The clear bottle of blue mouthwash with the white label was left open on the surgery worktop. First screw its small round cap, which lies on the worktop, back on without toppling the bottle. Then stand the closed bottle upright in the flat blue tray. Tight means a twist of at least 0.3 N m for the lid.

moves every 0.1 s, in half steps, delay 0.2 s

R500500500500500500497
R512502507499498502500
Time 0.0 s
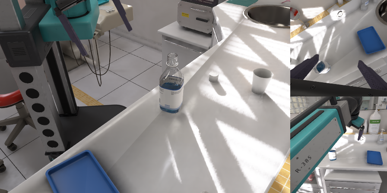C538 R472576405544581461410537476128e435529454

R531504520500496504489
R557506535501492507500
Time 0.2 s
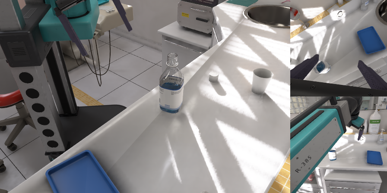C538 R472576406544581461410536475128e435529455

R579510549502488512482
R591512556502486512500
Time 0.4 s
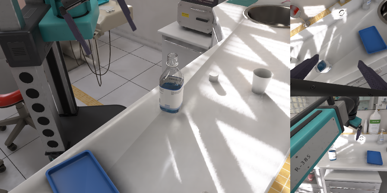C538 R478576409543582463410534473128e440529457

R595512558502486512475
R595512558502486512500
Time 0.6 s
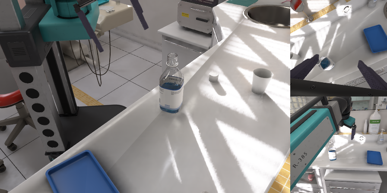C538 R487578415541585465410530469128e450528460

R596512560502486512487
R596512560502486512500
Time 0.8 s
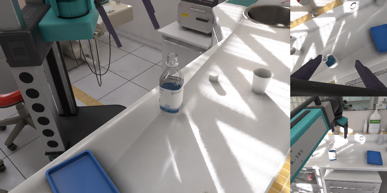C538 R497579421538586467410526465103e459528463

R596510560502484512492
R597510558504484510500
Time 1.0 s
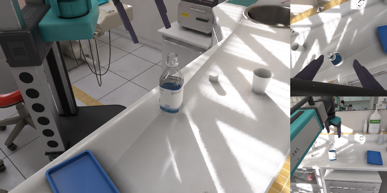C538 R507580427536588470411522460096e469528467

R597510558504484510493
R597512558502484510500
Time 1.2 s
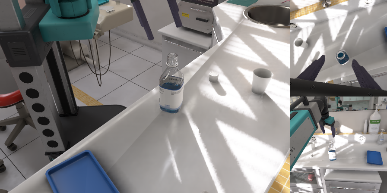C538 R517581433533590473413519455088e479528470

R596516560502484510494
R592524559504484510500
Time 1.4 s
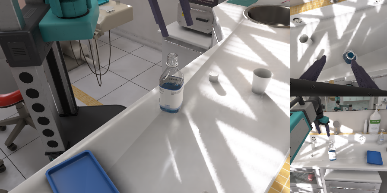C538 R528583439531592475415516451081e489528473

R589536557505484513496
R582550552506484516500
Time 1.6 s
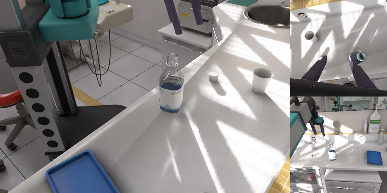C538 R537585445529593478417513446075e500529476

R575566549508482517500
R565580542510482517500
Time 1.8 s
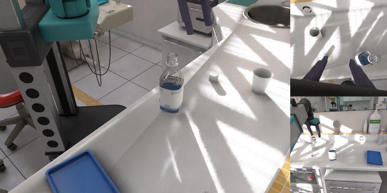C538 R546590451524595481419509442071e510531478

R550592536510484517500
R540600530510486517500
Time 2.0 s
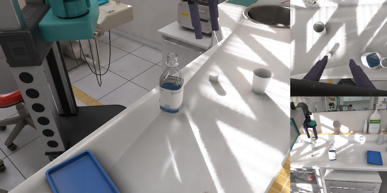C538 R552596455520597485422507438071e515534479

R532604527512486518500
R527602522513488516500
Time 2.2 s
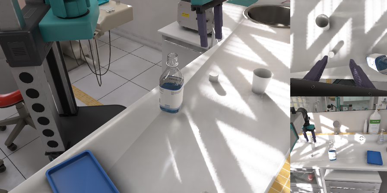C538 R558609459513599490426503433071e528545479

R526594522511488515500
R521576517508490512500
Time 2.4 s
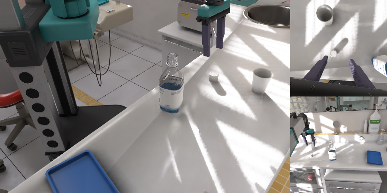C538 R560617461508599494428502430071e531549478

R514554513505494509500
R507532505505496504500
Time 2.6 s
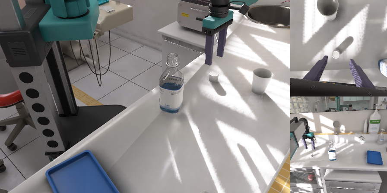C538 R563629463502600498432500427071e540561477

R503512503
hold
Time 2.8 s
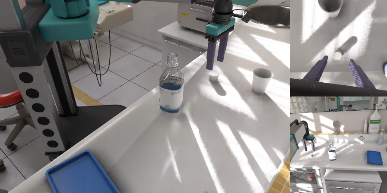C538 R564632464500600500433500426071e542564477

hold
hold
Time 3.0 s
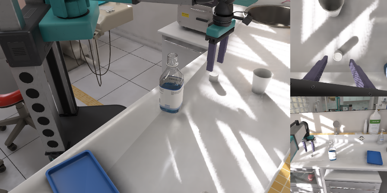C538 R564633464500600500433500426071e542564476

R501518498500500500494
R502538501500500500487
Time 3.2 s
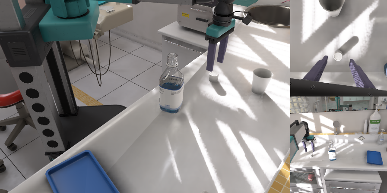C538 R564633464500600500433500426071e542564476

R504554502
R504558502500500500483
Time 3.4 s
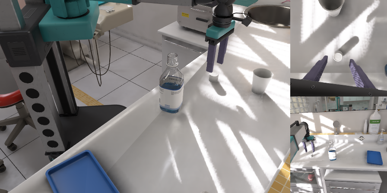C538 R564637464500600500433500426071e543568476

R502552501
R502536501
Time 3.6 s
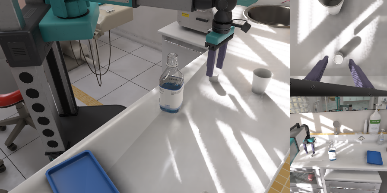C538 R564641464500600500433500426057e543570477

R502520501
hold
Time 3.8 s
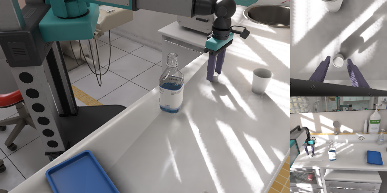C538 R565647464500600501433500426054e543577477

hold
R500498500498500499460
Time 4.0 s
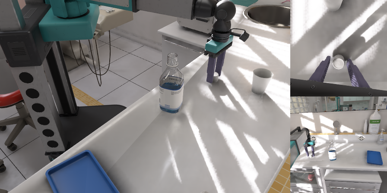C538 R565648464500600500433500426054e543577477

R500498500498500499460
R500500500500500500460
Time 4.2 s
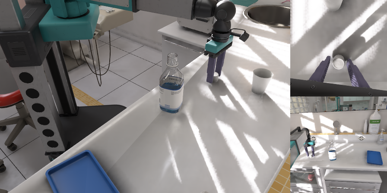C538 R565648464500600500433500426054e543577477

hold
R500500500500500500463
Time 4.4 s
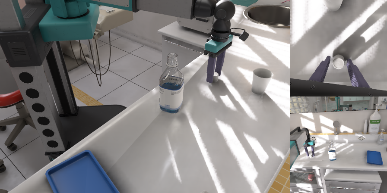C538 R565648464500600500433500426037e543577477

hold
hold
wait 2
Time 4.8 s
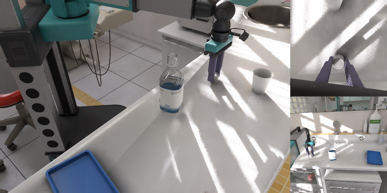C538 R565648464500600500433500426036e543577477

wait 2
R500496500
R500486500e501486498
R500478500e501478498
R500480500e503480499
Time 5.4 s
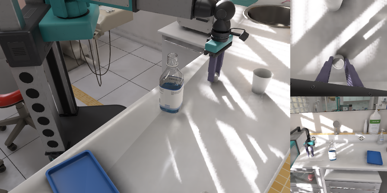C538 R565647464500600500433500426036e543576477

hold
hold
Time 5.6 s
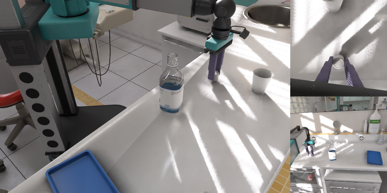C538 R565645464500600500433500426036e543574477

R495480496500502500500
R488456488500504500500
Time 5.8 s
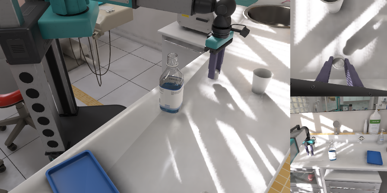C538 R565644464500600500433500426036e543574477

R477430482500506500500
R471416477502508501500
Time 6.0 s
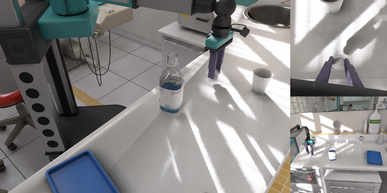C538 R564641464500600500432500426036e542570476

R465404474502510501500
R465402474500510500500
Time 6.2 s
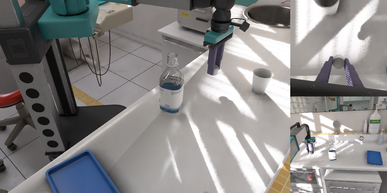C538 R561634462500600500431500428036e539562474

R465400474499510502500
R466402473499510502500
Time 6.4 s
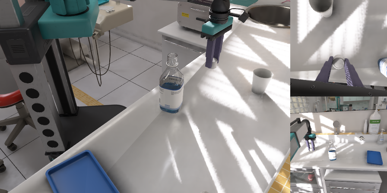C538 R558623459501600500428501431036e535554472

R464404472499510502500
R461406468500512500500
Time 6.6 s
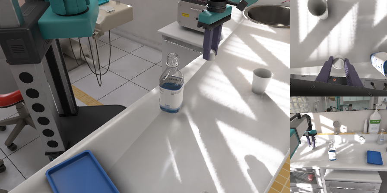C538 R554613456500600500426500433036e533544470

R455410463500512500500
R448416459502512501500
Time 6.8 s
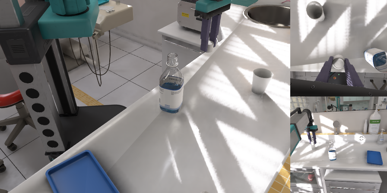C538 R551605454500600500424500435036e531540468

R440428453501512503500
R431440447499512502500
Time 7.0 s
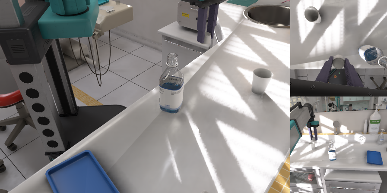C538 R545593449500600500420500440036e524528463

R423456441499512502500
R419470440500512500500
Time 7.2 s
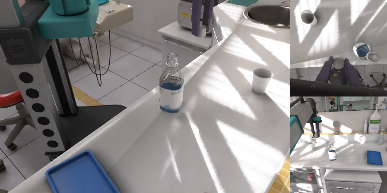C538 R539586444500600500418500443036e519522458

R423484441500512500500
R431494447499510502500
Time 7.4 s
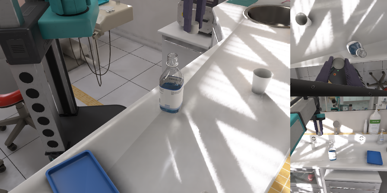C538 R530582438500600500415500447036e511519453

R448500459499506502500
R464502472499504502500
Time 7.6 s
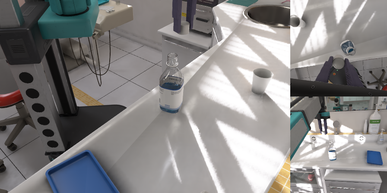C538 R522580432501600501413501451036e505519448

R482502486
hold
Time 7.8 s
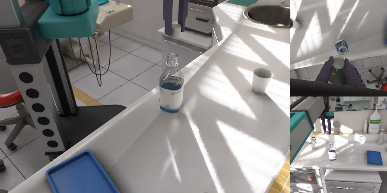C538 R517580428500600501412500452036e501519445

hold
hold
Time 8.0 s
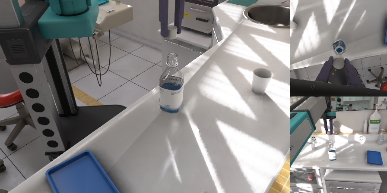C538 R515581427500600500412500453036e501519445

R505514493
R508530486
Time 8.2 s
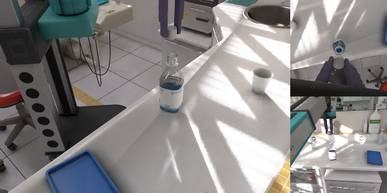C538 R516581427499600500412500453036e501519445

R509542484
R508544486
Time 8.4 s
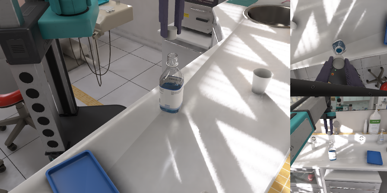C538 R516583426499600500412500453036e502522443

R506542492
R502534494
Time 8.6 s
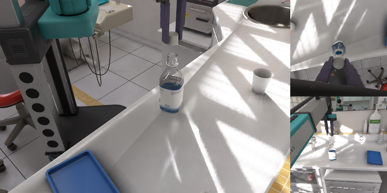C538 R517587424499600500412500453036e502526442

R501530498
R500524500
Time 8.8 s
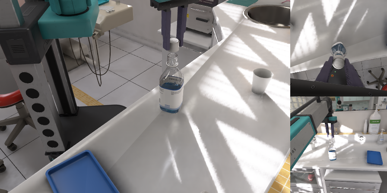C538 R518591424499600500412500453036e502529442

R499514502
hold
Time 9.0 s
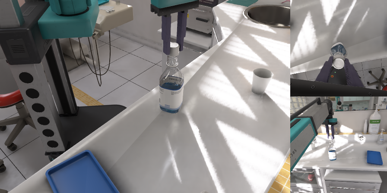C538 R518594423499600500412500453036e502530442

hold
hold
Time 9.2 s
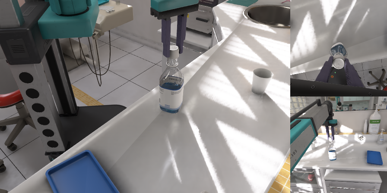C538 R517596424499600500412500453036e502532442

R501512498
R500522500
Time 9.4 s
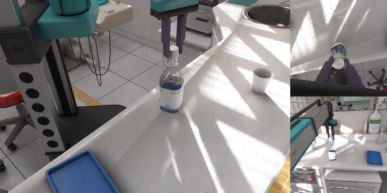C538 R517596424500600500412500453036e502532442

R500528500
R502526501500506500500
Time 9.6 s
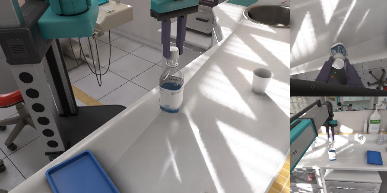C538 R517598423499600500412500453036e502534442

R502516501500534500500
R500510500500562500500
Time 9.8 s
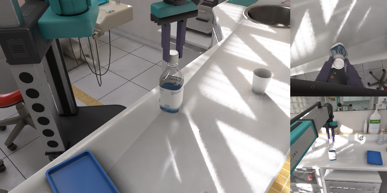C538 R517600424500600500411500454036e502536442

R503510499500578500500
R503510499500582500500
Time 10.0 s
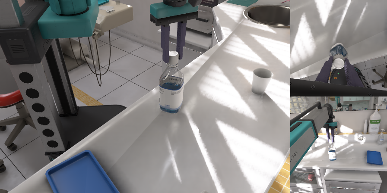C538 R517600424500600500404500474036e502536442

R503510499500584500500
R503510499500584500500
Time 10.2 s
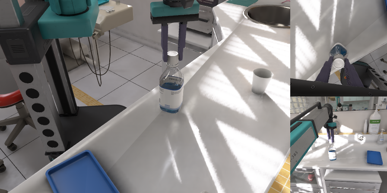C538 R517600424500600500400500503036e502536442

R502510501500582500500
R503510499500582500500
